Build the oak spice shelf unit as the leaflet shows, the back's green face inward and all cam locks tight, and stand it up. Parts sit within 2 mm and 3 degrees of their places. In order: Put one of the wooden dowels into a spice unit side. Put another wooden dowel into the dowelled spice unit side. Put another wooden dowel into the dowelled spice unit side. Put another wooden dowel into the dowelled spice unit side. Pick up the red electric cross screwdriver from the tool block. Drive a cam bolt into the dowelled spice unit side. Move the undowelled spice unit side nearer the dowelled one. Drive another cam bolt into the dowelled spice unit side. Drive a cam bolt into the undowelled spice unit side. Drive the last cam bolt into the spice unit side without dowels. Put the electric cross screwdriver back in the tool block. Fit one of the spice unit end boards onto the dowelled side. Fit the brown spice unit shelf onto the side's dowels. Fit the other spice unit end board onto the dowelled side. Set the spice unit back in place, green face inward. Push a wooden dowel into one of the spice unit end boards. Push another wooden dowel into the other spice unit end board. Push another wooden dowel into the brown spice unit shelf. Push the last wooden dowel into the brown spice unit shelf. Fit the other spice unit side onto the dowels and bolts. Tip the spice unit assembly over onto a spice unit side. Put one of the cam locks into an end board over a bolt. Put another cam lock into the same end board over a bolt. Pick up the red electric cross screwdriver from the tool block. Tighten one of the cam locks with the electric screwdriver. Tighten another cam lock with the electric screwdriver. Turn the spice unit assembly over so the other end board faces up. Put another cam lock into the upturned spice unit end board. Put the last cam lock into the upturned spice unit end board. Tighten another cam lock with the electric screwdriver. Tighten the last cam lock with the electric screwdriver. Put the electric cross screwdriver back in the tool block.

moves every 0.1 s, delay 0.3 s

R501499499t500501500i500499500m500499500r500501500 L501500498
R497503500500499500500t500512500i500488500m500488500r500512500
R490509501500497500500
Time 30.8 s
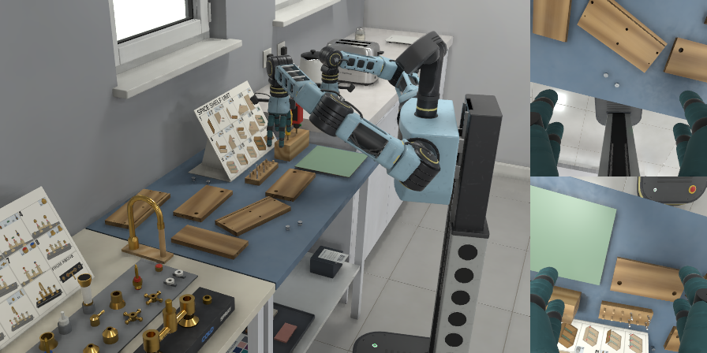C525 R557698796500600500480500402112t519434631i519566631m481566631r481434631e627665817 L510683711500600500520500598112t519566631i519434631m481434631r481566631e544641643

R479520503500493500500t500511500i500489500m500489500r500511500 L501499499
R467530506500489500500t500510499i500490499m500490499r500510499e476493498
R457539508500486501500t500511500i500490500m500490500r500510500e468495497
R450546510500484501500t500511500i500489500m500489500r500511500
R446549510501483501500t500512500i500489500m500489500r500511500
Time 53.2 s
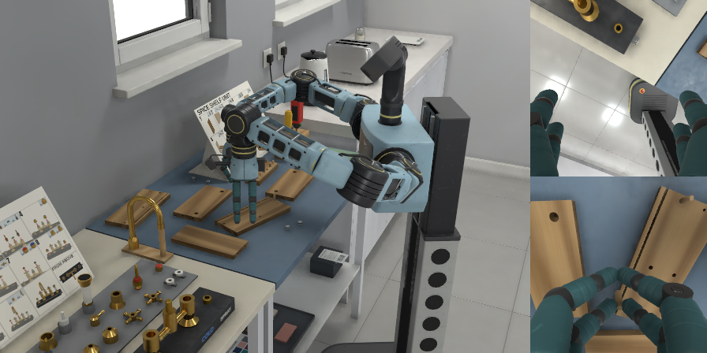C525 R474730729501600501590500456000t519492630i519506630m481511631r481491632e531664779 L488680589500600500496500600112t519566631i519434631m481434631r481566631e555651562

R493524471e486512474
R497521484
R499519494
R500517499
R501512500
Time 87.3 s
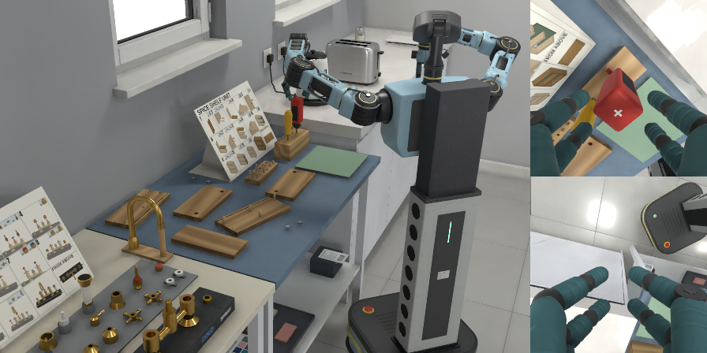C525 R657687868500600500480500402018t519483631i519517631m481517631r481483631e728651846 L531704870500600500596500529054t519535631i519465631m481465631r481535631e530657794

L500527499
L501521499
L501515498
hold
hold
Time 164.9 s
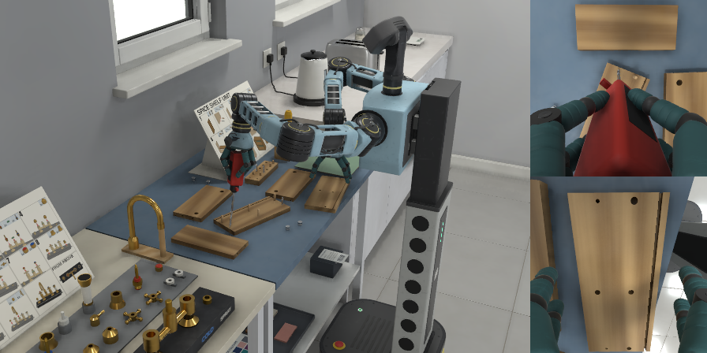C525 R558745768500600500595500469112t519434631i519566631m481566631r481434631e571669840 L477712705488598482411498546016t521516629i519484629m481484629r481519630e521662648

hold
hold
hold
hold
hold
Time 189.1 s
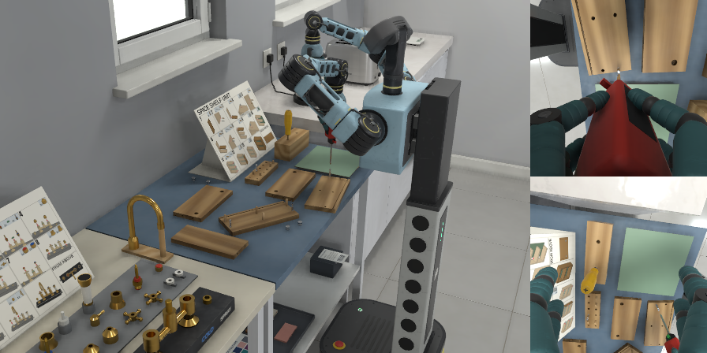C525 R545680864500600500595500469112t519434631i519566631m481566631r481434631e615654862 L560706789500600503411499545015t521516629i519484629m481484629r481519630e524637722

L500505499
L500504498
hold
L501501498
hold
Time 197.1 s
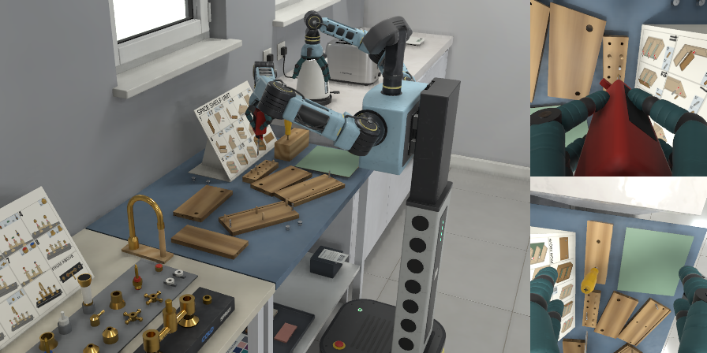C525 R545680864500600500595500469112t519434631i519566631m481566631r481434631e616655862 L494702788494596528411482542015t521516629i519484629m481484629r481519630e509649696

hold
hold
hold
L501503500
L500508501
L500512501
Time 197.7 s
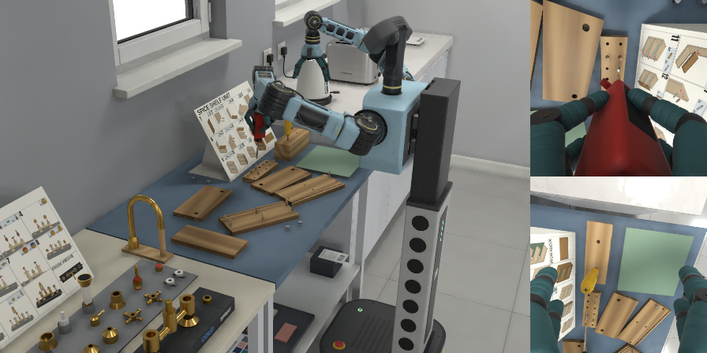C525 R545680864500600500595500469112t519434631i519566631m481566631r481434631e616654862 L494706789494596529411481542015t521516629i519484629m481484629r481519630e509650697

L499513501
L500511501
L500508501
L501505500
L501504500
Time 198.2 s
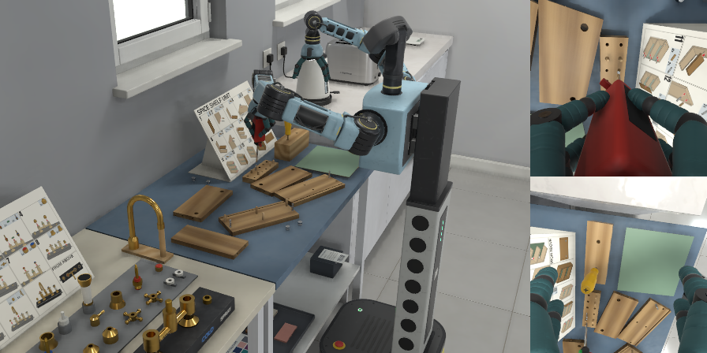C525 R545680864500600500595500469112t519434631i519566631m481566631r481434631e616654862 L493710790494596529411482542015t521516629i519484629m481484629r481519630e508652698

L500504500
L500504500
hold
hold
hold
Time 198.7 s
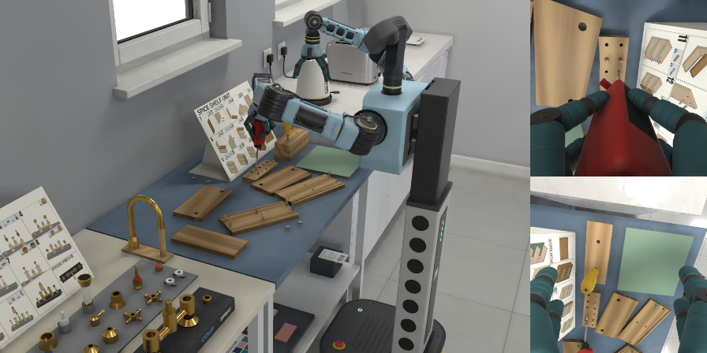C525 R545680864500600500595500469112t519434631i519566631m481566631r481434631e616654862 L493713791494596529411481542015t521516629i519484629m481484629r481519630e508653699

hold
hold
hold
hold
hold
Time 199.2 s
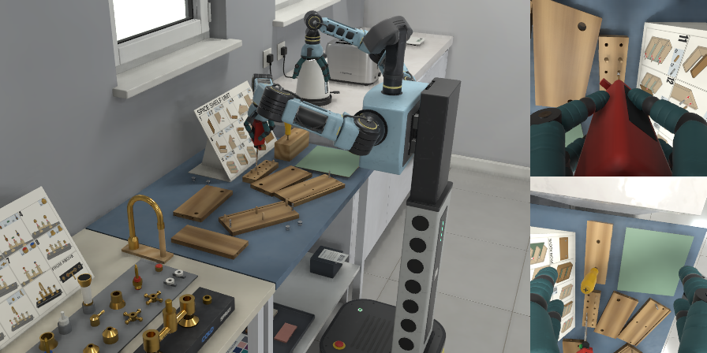C525 R545680864500600500595500469112t519434631i519566631m481566631r481434631e615654862 L493713791494596529411481542015t521516629i519484629m481484629r481519630e508653699

hold
hold
hold
hold
hold
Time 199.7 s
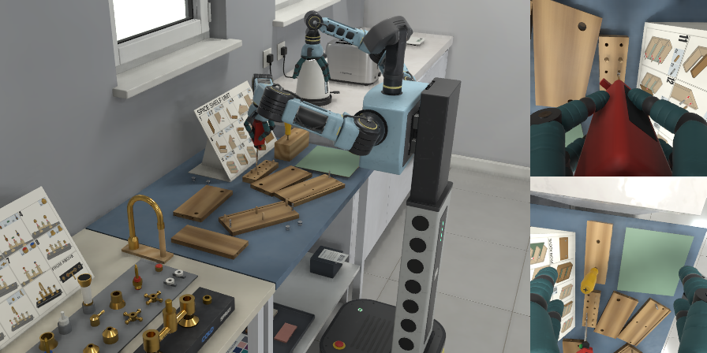C525 R545680864500600500595500469112t519434631i519566631m481566631r481434631e615654862 L493713791494596529411481542015t521516629i519484629m481484629r481519630e508653699

hold
hold
hold
hold
hold
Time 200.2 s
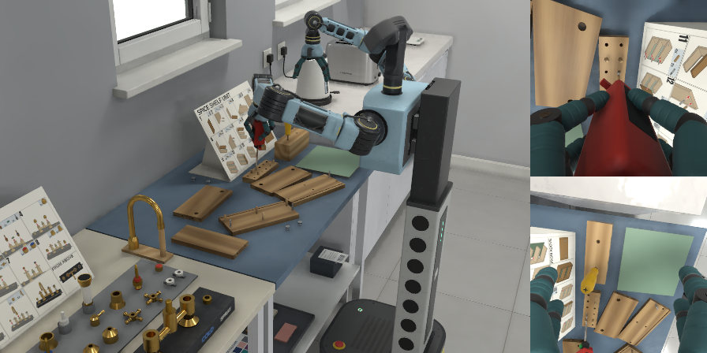C525 R545680864500600500595500469112t519434631i519566631m481566631r481434631e615654862 L493713791494596529411481542015t521516629i519484629m481484629r481519630e508653699

hold
hold
hold
hold
hold
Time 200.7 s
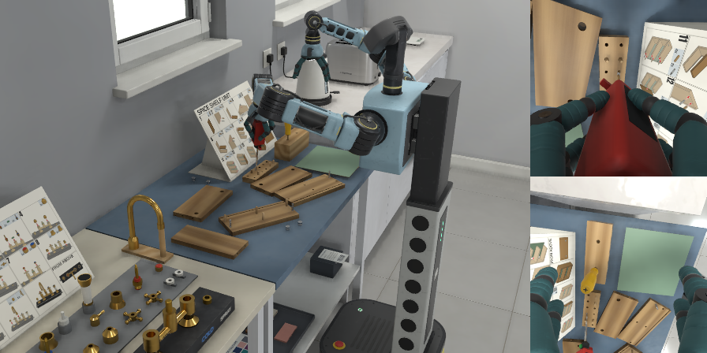C525 R545680864500600500595500469112t519434631i519566631m481566631r481434631e615654862 L493713791494596529411481542015t521516629i519484629m481484629r481519630e508653699

hold
hold
hold
hold
hold
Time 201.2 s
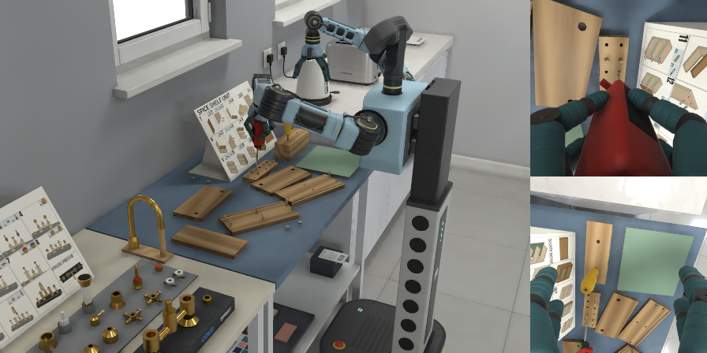C525 R545680864500600500595500469112t519434631i519566631m481566631r481434631e615654862 L493713791494596529411481542015t521516629i519484629m481484629r481519630e508653699

hold
Lt497475487i499538476m499537475r499460475
hold
hold
hold
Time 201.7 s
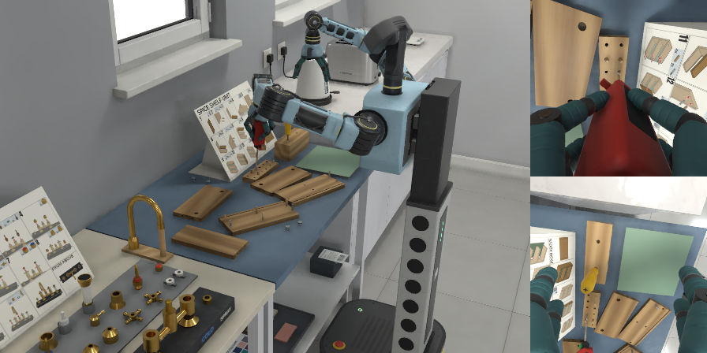C525 R545680864500600500595500469112t519434631i519566631m481566631r481434631e615654862 L493713791494596529411481542015t521516629i519484629m481484629r481519630e508653699

hold
hold
hold
hold
hold
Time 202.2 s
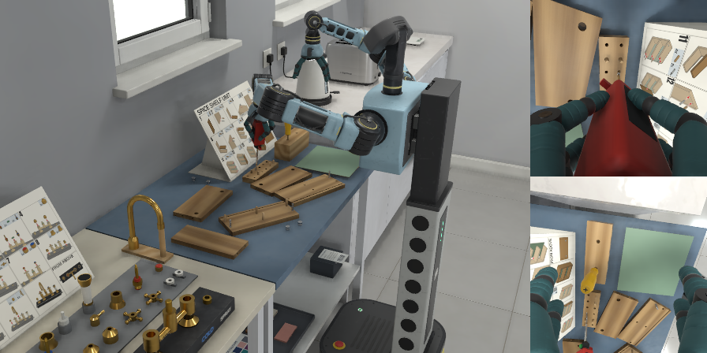C525 R545680864500600500595500469112t519434631i519566631m481566631r481434631e615654862 L493713791494596529411481542016t521516629i519484629m481484629r481519630e508653699

hold
hold
hold
hold
hold
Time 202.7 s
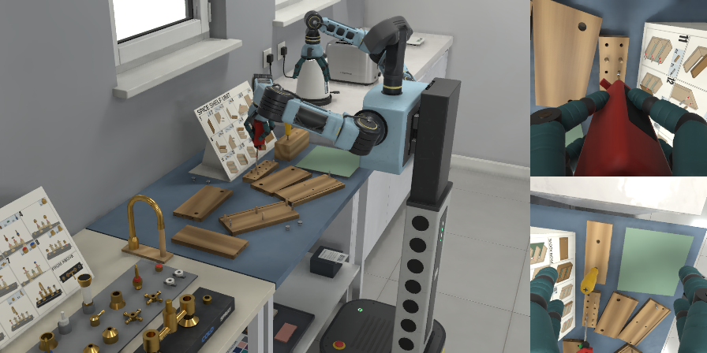C525 R545680864500600500595500469112t519434631i519566631m481566631r481434631e615654862 L493713791494596529411481542016t521516629i519484629m481484629r481519630e508653699

hold
hold
hold
hold
hold
